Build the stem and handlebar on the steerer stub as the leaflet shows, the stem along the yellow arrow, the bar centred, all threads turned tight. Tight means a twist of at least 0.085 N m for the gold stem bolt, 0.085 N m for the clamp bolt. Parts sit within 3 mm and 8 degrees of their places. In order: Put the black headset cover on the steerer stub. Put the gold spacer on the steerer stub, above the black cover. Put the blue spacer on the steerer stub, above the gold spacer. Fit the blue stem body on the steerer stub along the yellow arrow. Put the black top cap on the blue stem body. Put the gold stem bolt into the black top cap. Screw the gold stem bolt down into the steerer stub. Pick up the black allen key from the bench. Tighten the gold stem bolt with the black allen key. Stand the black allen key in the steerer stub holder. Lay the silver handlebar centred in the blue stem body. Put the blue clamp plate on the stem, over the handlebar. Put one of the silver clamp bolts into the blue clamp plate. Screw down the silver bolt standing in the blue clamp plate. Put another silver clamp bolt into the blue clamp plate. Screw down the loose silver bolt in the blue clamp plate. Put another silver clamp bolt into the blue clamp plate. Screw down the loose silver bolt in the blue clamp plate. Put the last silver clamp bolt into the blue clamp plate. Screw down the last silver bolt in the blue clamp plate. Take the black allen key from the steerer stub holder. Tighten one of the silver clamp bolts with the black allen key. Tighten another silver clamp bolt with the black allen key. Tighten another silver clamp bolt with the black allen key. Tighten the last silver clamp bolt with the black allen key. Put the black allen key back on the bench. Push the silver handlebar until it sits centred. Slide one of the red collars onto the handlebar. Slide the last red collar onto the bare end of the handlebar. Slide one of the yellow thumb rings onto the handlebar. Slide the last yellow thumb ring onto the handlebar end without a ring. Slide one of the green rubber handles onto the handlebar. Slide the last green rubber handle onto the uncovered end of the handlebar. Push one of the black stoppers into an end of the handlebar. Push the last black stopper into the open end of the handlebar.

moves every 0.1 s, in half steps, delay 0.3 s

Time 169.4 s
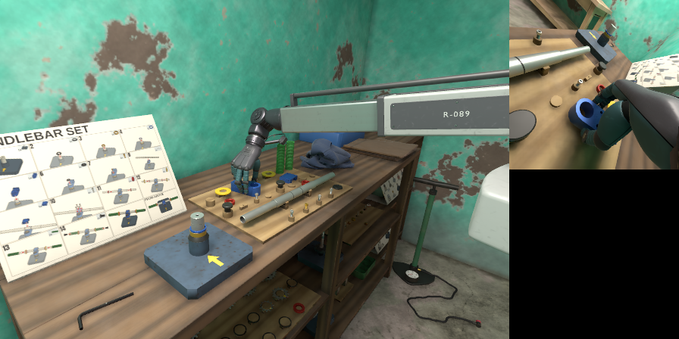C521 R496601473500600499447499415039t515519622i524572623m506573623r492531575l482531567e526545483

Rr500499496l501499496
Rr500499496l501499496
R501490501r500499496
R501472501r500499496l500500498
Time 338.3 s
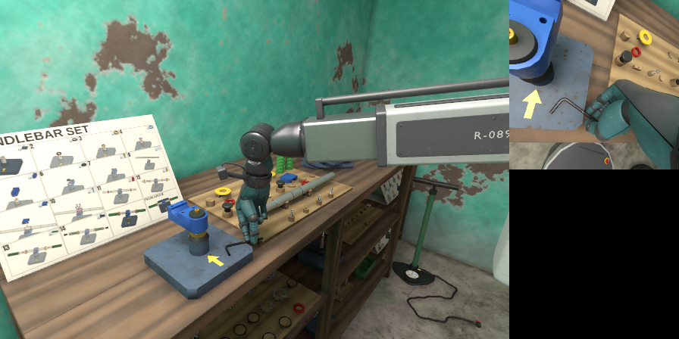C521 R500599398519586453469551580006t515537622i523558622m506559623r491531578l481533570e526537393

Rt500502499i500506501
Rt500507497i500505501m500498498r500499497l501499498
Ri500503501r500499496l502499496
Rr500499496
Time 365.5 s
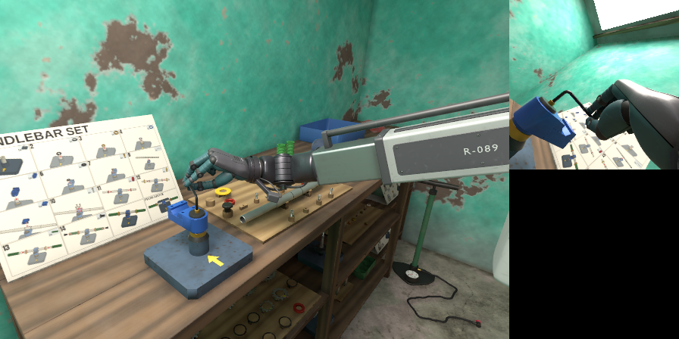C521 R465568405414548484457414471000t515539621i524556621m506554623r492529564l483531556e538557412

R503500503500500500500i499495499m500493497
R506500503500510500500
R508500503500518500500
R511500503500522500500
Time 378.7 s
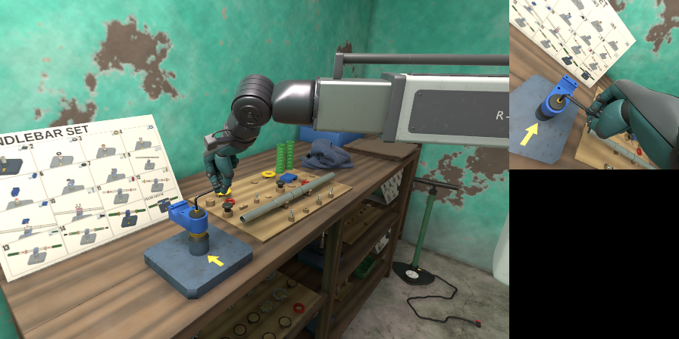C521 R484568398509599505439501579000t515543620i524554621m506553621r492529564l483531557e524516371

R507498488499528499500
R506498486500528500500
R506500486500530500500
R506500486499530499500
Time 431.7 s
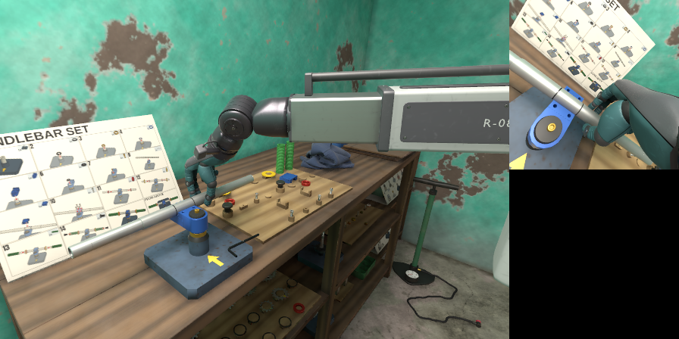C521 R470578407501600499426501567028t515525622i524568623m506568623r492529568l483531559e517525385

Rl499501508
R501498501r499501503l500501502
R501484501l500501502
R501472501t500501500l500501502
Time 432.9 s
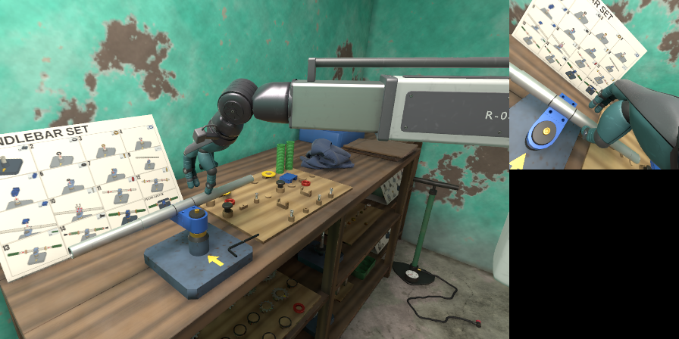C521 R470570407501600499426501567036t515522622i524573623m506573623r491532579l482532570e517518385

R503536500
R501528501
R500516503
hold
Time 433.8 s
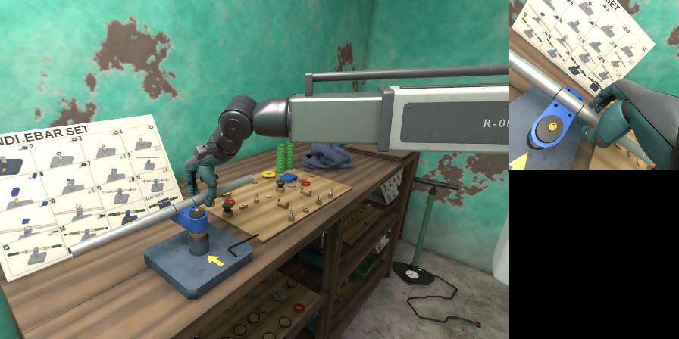C521 R470578407501600499426501567036t515522622i524573623m506573623r491532579l482532570e517525385

Rt500505500i500495500m500494500
Rt500502500i500495500m500494500
Rt500500499i500494499m500499499
Rt500506498i500498499m500497498r500500498
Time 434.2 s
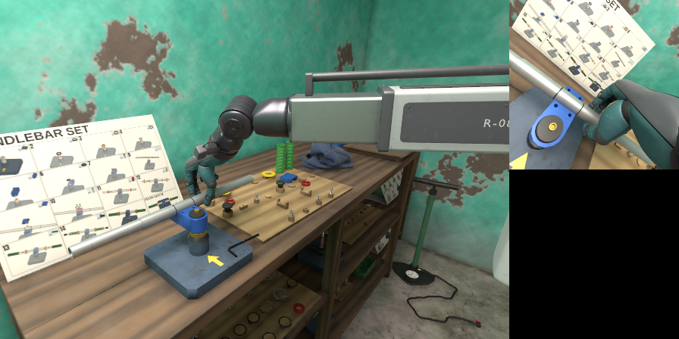C521 R470578407501600499426501567024t515528623i524567623m506567623r491532579l482532570e517525385

Rt500512497i499498500m500496498r500499496l501499497
hold
Rt500510497i499497499r500499496l502499496
Rt501508497i500496499m499494498r500499496l502500496
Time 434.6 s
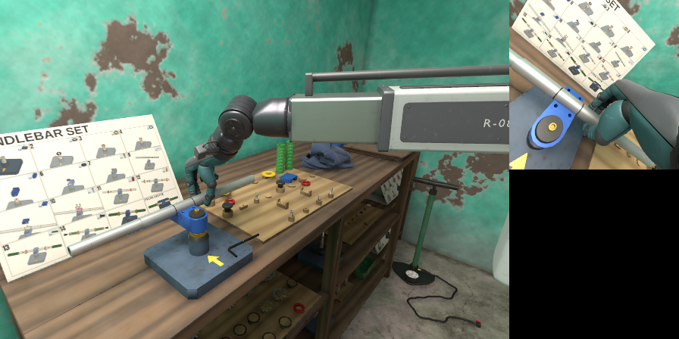C521 R470578407501600499426501567022t515528622i524565623m507565623r491532578l482532569e517525385

Rr500499496l501500496
Rr500499496l501499496
Rr500499496l500499497
Rr500499496l500500497
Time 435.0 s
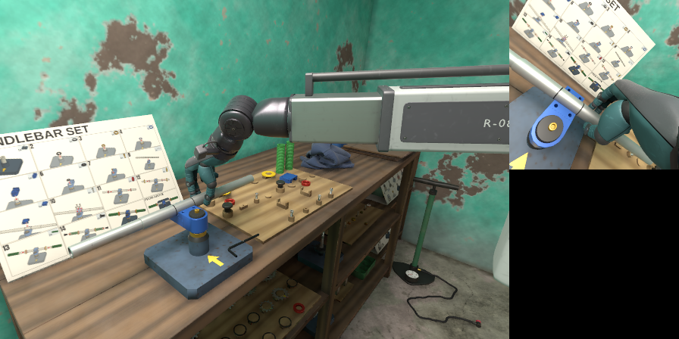C521 R470578407501600499426501567021t515529622i524566623m506565623r491530573l483531563e517525385

Rr500499496
Rr500499496
R503500503
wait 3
Rt500504499i500498500m500498499
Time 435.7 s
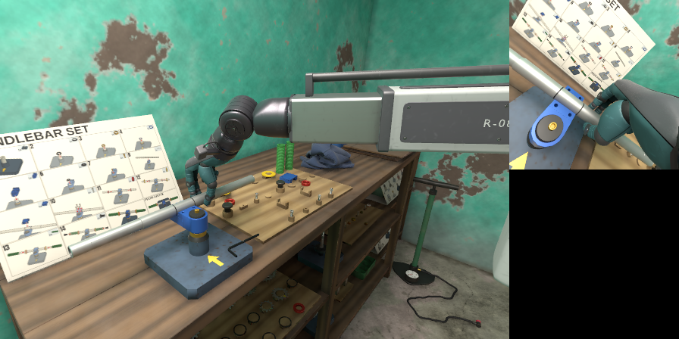C521 R471578407501600499426501567022t515528622i524566623m506565623r492528568l483531559e518525385

Rt500501500i500501500m500501500r500500501
Rt500499500r500500501
Rr500500499
Rt500499500i500501500m500501500r500500499
Rt500499500i500502500
Rt500495500i500505500m500505500r500500501
Rt500494500i500505500m500507500r500501503l499501504
Rt500496500i500504500m500505500r500502506l499501505
Rr500502506l499501505
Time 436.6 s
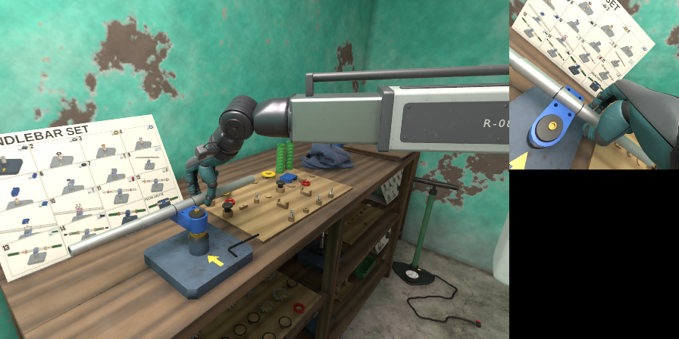C521 R471578407501600499426501567026t515527622i524568623m506567623r492528568l483531559e518525385

Rr500502506l500501508
hold
R500490503
R500476503
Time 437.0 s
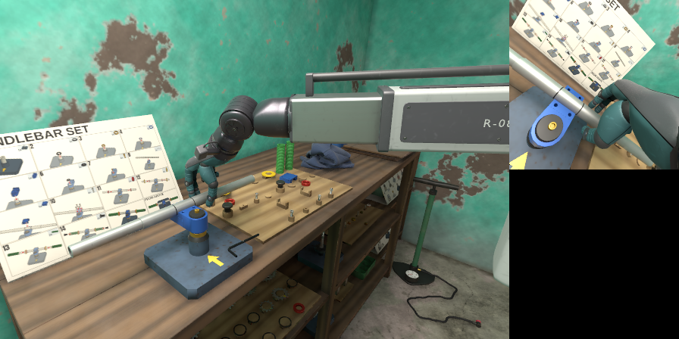C521 R471578407501600499426501567036t515522622i524573623m506573623r492530574l482532564e518525385

R500468503l500500501
R501468501l500500501
R501474501
hold
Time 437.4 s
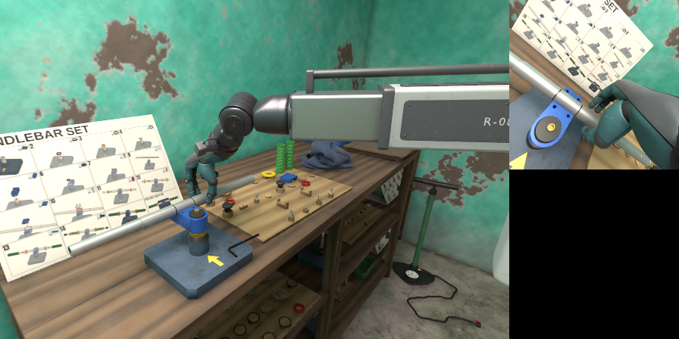C521 R470575407501600499426501567036t515522622i524573623m506573623r492531578l482532570e517521385

R500498503
Rr499500500
hold
R508494514500502500500t500497500i500503500m500503500
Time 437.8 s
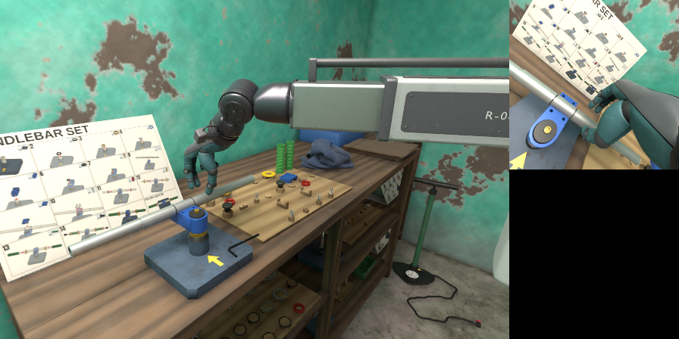C521 R471570407501600499426501567036t515522622i524573623m506573623r492531578l482532570e518518385

R521488535500510500500t500494500i500506500m500506500
R536482559497518500500t500491500i500509500m500509500
R548480578496526498500t500489500i500511500m500511500
R557482587496532496500t500491500i500509500
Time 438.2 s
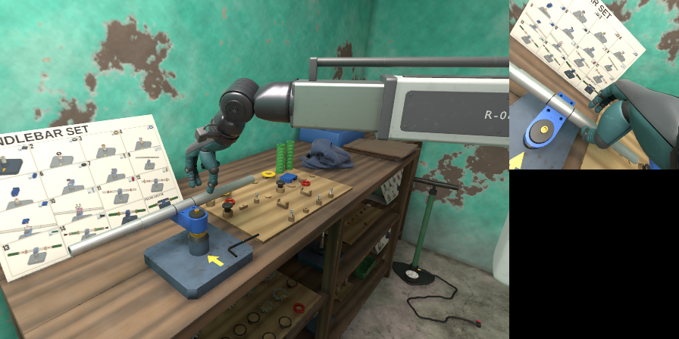C521 R472569410501600499428501569041t515520622i524575623m506576623r491531578l481532570e519517387

R557488587496536496500
R554494584496538496500
R550498579497536497500
R548500578499536496500
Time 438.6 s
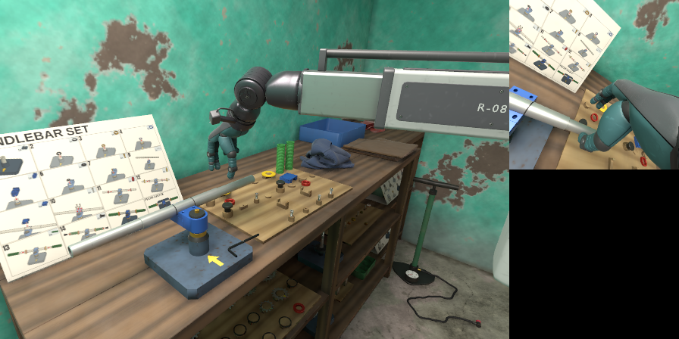C521 R484566428502600495445505584063t515509622i524587623m506586623r491531578l481532570e525514399

R548500578499538496500
R548500578500538497500
R550500577500536497500
R550500577500536497500
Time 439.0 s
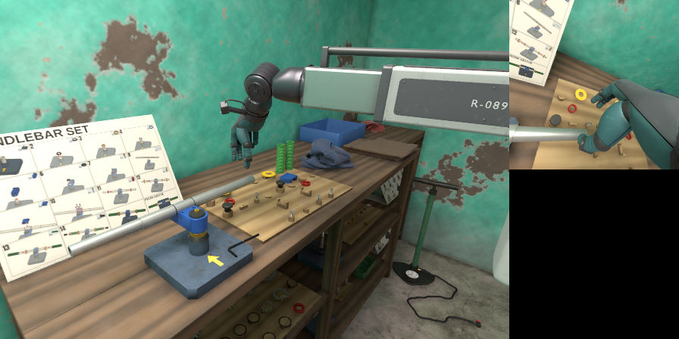C521 R495565444502600492471508595064t515508622i524587623m506586623r491531578l481532570e527513411

R548500575501538499500
R547500574503538497500
R547500574503538497500
R548500575504536499500
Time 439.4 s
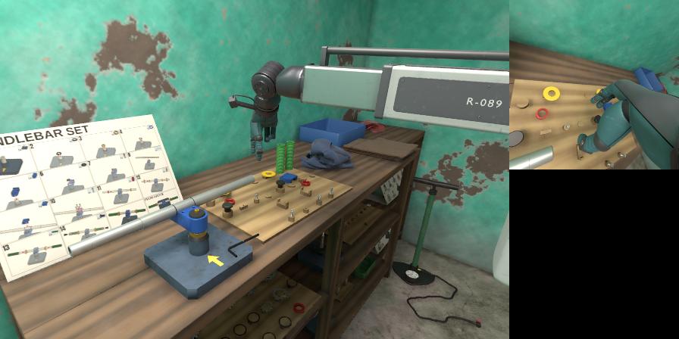C521 R506565461501600491499509600064t515508622i524587623m506586623r491531578l481532570e530513423

R547500574504536499500
R547508574504536499500
R550520577506536497500
R550538574506534497500
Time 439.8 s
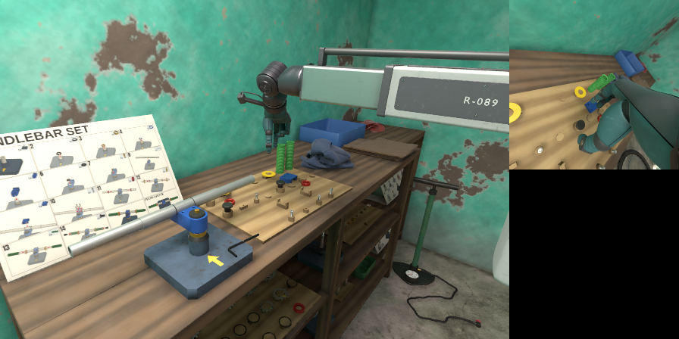C521 R516565476500600493527506596064t515508622i524587623m506586623r491531578l481532570e532513436

R544560568504528499500
R540576561504524499500
R536584554504518499500
R526578539503512500500
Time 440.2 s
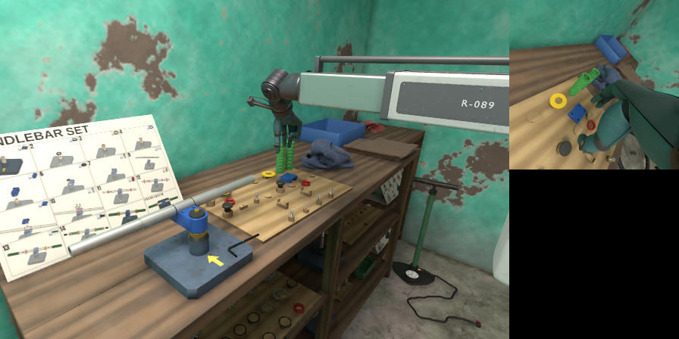C521 R526574492499600497550503587064t515508622i524587623m506586623r491531578l481532570e534521451

R515566522501506499500
R505544509501502499500
hold
R501502501
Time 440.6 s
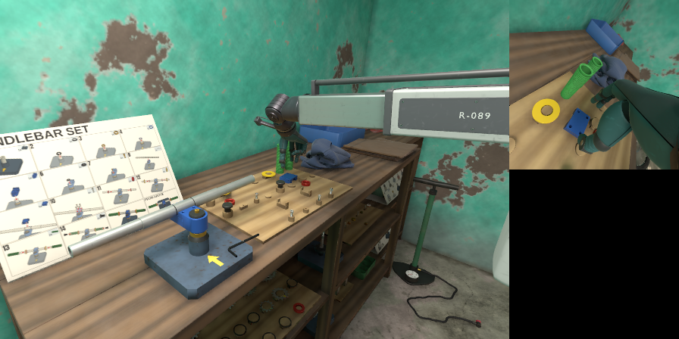C521 R532591501500600499559501581064t515508622i524587623m506586623r491531578l481532570e536536459

hold
hold
R500512500
R500522500
R500526503
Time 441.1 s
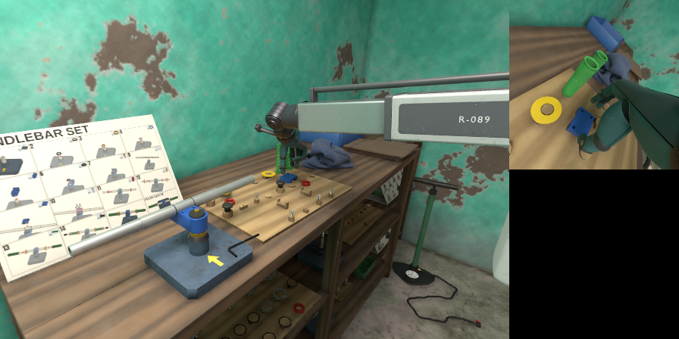C521 R532593501500600499559501581064t515508622i524587623m506586623r491531578l481532570e536538459

R500526503
R501526501
R500524500
R500516500
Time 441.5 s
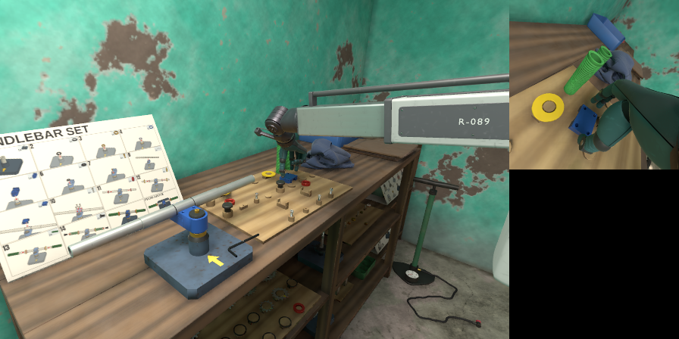C521 R532598501500600499559501581064t515508622i524587623m506586623r491531578l481532570e536543459

hold
hold
Rt500502500i500499500m500498500
Rt500506500i500496500m500495500
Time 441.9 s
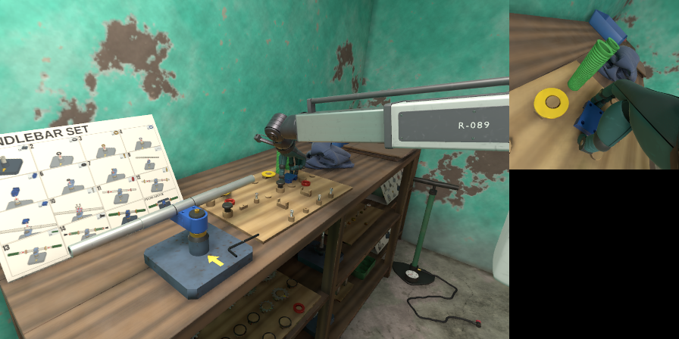C521 R532602501500600499559501581064t515508622i524587623m506586623r491531578l481532570e535546459

hold
Rt500504500i500496500m500494500
Ri500497500m500494500
Ri500496500m500494500
Rt500497500m500500499
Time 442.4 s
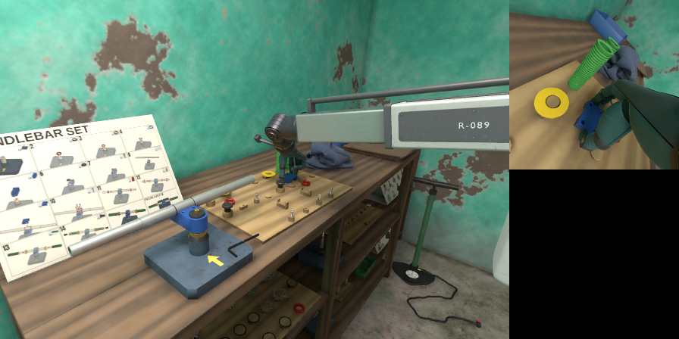C521 R532602501500600499559501581054t515513622i524583623m506582623r491531578l481532570e535546459

Ri500496500
Rm500501499
Ri500496500
Ri500495500
Rt500506500i499498500m500498500
Rt500511499i499497500m500496500r501499497l501500498
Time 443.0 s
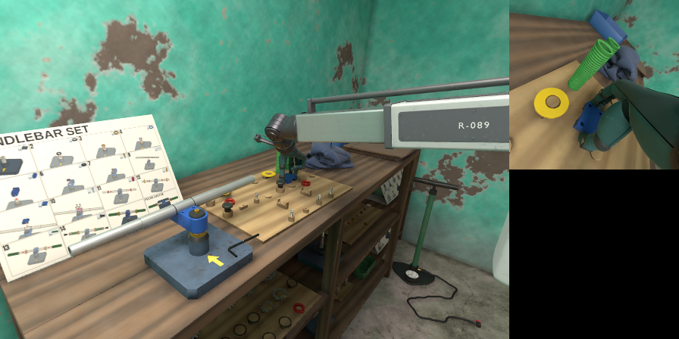C521 R532602501500600499559501581054t515510622i524577623m506580623r491531578l481532570e535546459

Rt501516498i499495499m500494499r501499496l502499496
Rt501513498i499493499
Rt501514498i499490499m500493499r500499496l502500496
Rt501513498r500499496l502500496
Rr500499496
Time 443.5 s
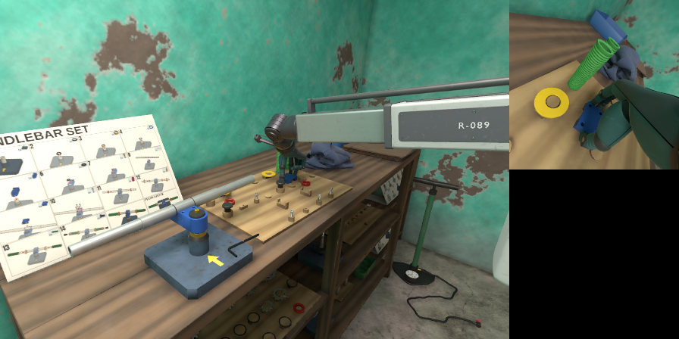C521 R532602501500600499559501581050t515513622i524578623m506578623r492531575l482531567e535546459

Rr500499496l501499496
R501496501r500499496l500499496
R501482501
R500464500r500499496l500500497
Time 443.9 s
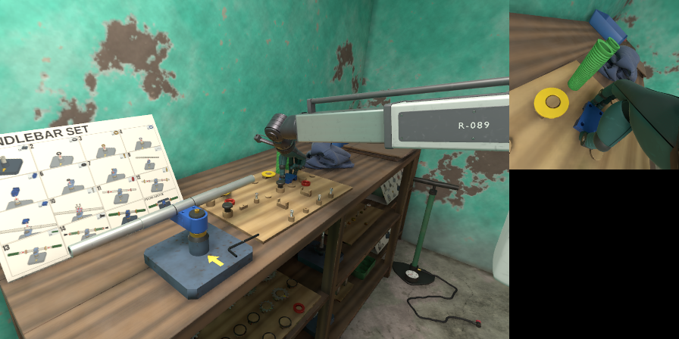C521 R532602501500600499559501581049t515513622i523577623m506578623r492529571l484531562e535546459

R497446497i500491499r500499496
R493430490500498500500
R485416478499492501500
R477408467499490501500r500501498l500501499
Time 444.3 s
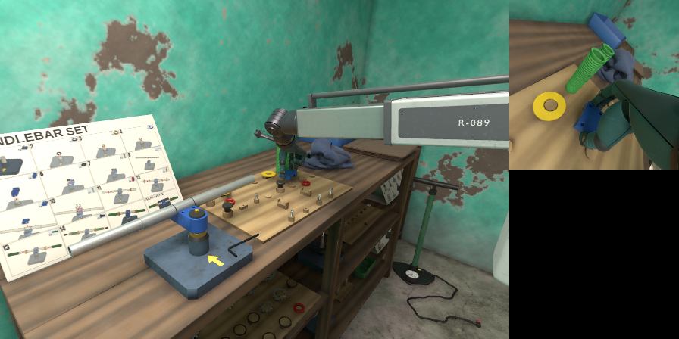C521 R532594501500600499559501581049t515513622i524577623m506578623r492528567l483530558e535539458

R473406459497488500500
R469410455497484500500
R461426444497478500500r499501498
R454444433496472501500
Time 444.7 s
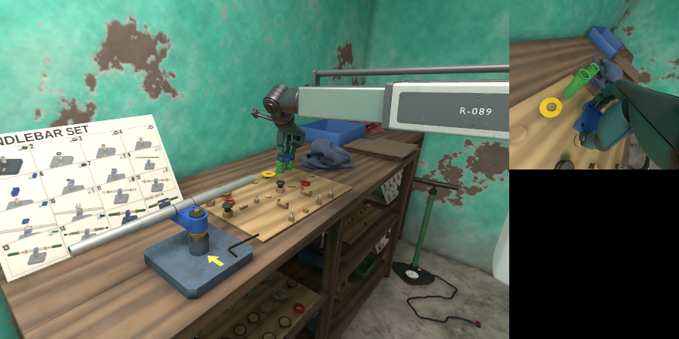C521 R527575494500600498553502585049t515513622i524577623m506578623r492528565l483531556e534522452

R449466425496468501500
R446484422496464501500
R446496422496464501500
R447500423496464501500
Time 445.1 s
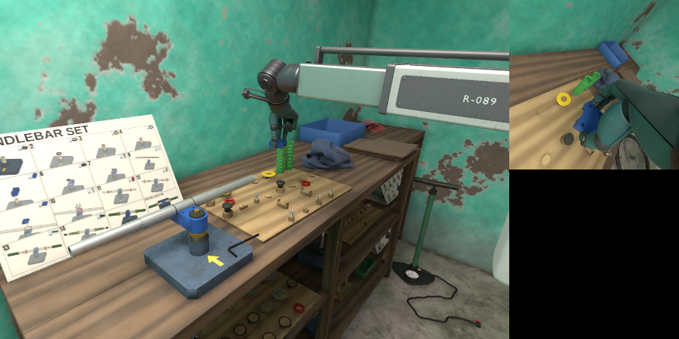C521 R517562479500600496535504594049t515513622i524577623m506578623r492529564l483531556e530511438

R447500423496462501500
R447500420499462501500
R447500420499464501500
R446500422497464503500
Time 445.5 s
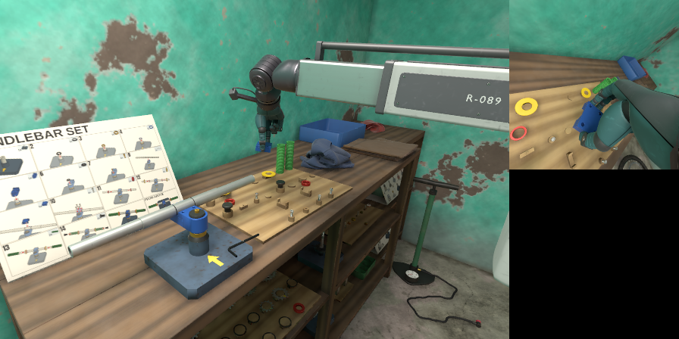C521 R506561463501600494511506599049t515513622i524577623m506578623r492529564l483531556e528510426

R445500420497462503500
R446500419500462503500
R446500419500464503500
R445500420500464503500
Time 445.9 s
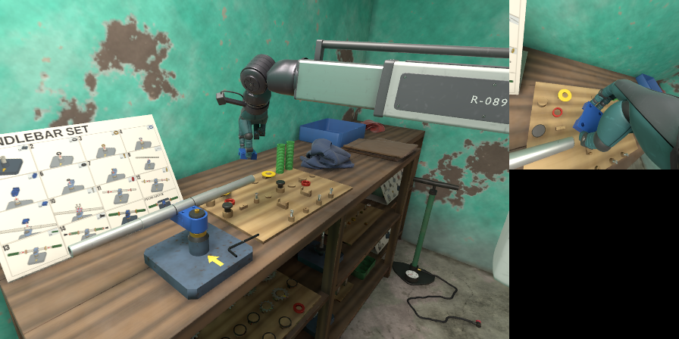C521 R492561443502600494479507597049t515513622i524577623m506578623r492529564l483531556e523510409

R445500420501464501500
R445500417503464503500
R443502416501464504500
R443506416501464504500t502514497r500500499
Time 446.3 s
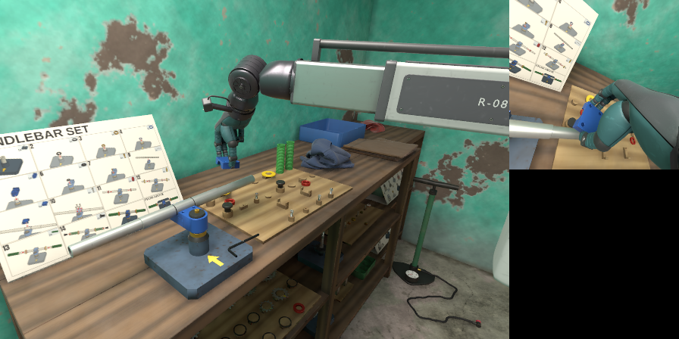C521 R480561425503600496452505588049t515513622i524577623m506578623r492529564l483531556e519510395

R445516417501468504500
R447526423501474504500
R462536445501484501500
R477538470500492500500
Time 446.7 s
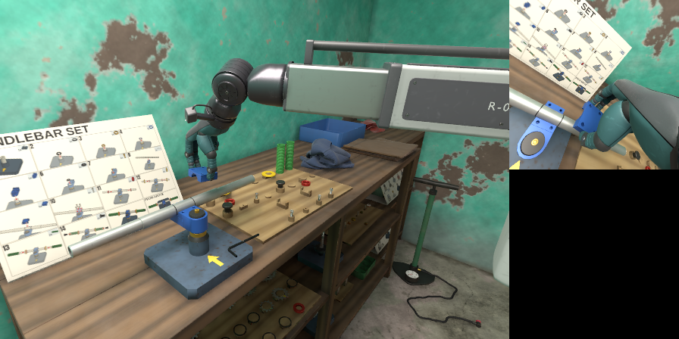C521 R468563406501600499431502572049t516513622i524577623m506578623r492529564l483531556e513512383

R492524488499496501500
hold
R501500504
hold
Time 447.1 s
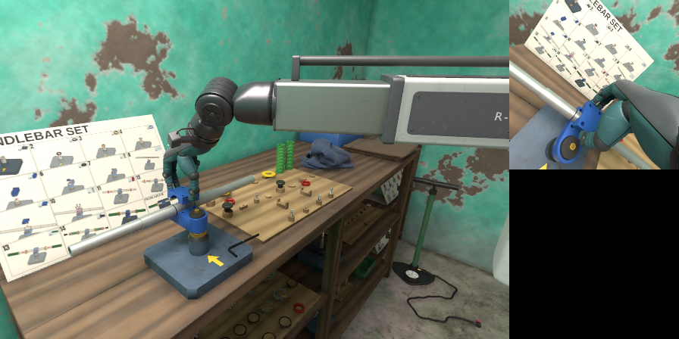C521 R462570397501600500425501566049t516514622i524577623m506578623r492529564l483531556e509518377

hold
hold
R499504501506500495500
R497510503510502490500
R497512503510502490500
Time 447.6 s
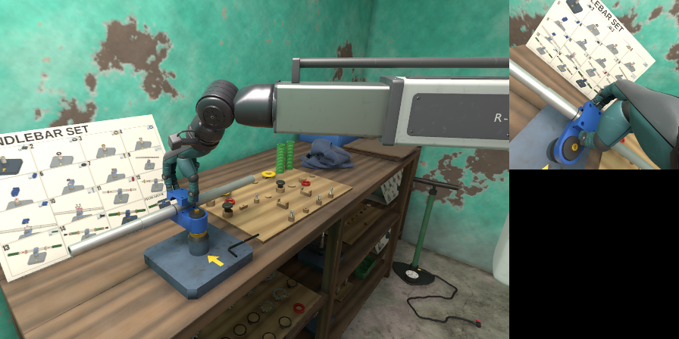C521 R462570397501600500425501566049t516514622i524577623m506578623r492529564l483531556e509518377

R499512501507500493500
R499512501504500496500t500513498m500492498
R500510503
hold
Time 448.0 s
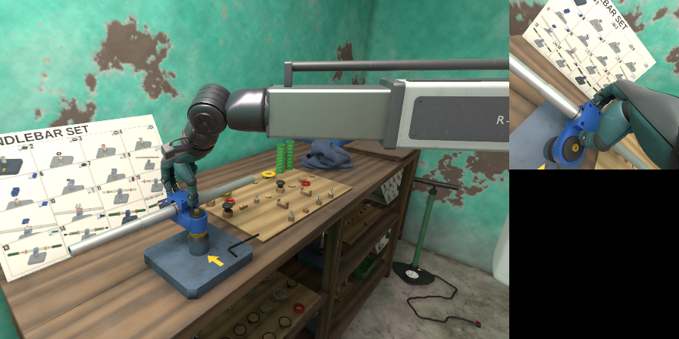C521 R461572397507600506426501567049t516514622i524577623m506578623r492529564l483531556e506520375

hold
R501504501t500507499i499495500m500496499
Rt501500500i500501500m499500500r500500501
Rt500499500m500501500r500500501
Rr500500499
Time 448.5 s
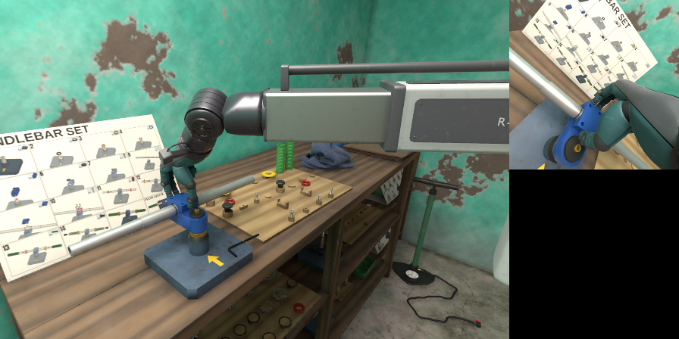C521 R461574397508599507426501567049t516514622i524577623m507578623r492529564l483531556e505521374

Rt500498500i500499500m501500500r500500499
Rt500497500i500501500m500501500r499500500
Rt500494500i500504500m500504500r500500501
Rt501493501i500504500m500504500
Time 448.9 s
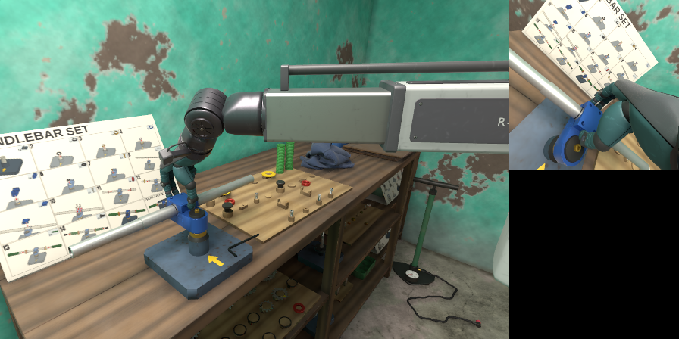C521 R461574397508599507426501567051t516513622i524580623m506580623r492529564l483531556e505521374

Rt501493501
Rt501493501i500501500m500501500r500500499
R503496503t501494500
R501486501t501494500
